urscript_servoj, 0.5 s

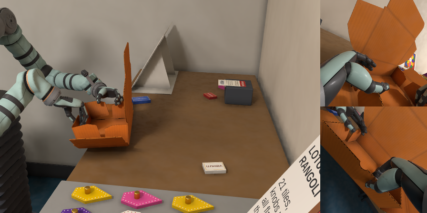R joints 38 24 -40 122 38 -102 74, 478 -41 54, 20 6 -98, 93 29 21, 0, tips 14 33 104, 18 43 106, 6 42 104. L joints 21 33 -20 101 100 -24 26, 533 101 79, 11 -98 -17, -99 -9 -12, 48, tips 18 -10 105, 18 -72 106, 4 -71 105. Torso joints 195. Base. Camera 877 -1057 556, -12 92 -38, 99 14 2
servoj([0.6567, 0.4228, -0.6922, 2.1319, 0.6564, -1.7858, 1.2854]) # right
rq_move(255) # right
set_thumb([0.014, 0.033, 0.104]) # right
set_index([0.018, 0.043, 0.106]) # right
set_middle([0.006, 0.042, 0.104]) # right
servoj([0.3631, 0.5777, -0.3416, 1.7590, 1.7458, -0.4252, 0.4511]) # left
rq_move(102) # left
set_thumb([0.018, -0.010, 0.105]) # left
set_index([0.018, -0.072, 0.106]) # left
set_middle([0.004, -0.071, 0.105]) # left
set_torso([0.195])
set_base([0.000, 0.000, 0.0000])

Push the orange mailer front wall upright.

servoj([0.6686, 0.4195, -0.6846, 2.1202, 0.6689, -1.7877, 1.2809]) # right
set_thumb([0.019, 0.070, 0.080]) # right
set_index([0.014, 0.016, 0.090]) # right
set_middle([0.004, 0.031, 0.098]) # right
servoj([0.3591, 0.5637, -0.3362, 1.7475, 1.7665, -0.4330, 0.4192]) # left
rq_move(70) # left
set_thumb([0.003, -0.001, 0.103]) # left
set_middle([0.002, -0.072, 0.105]) # left
set_base([0.000, 0.000, -0.0002])
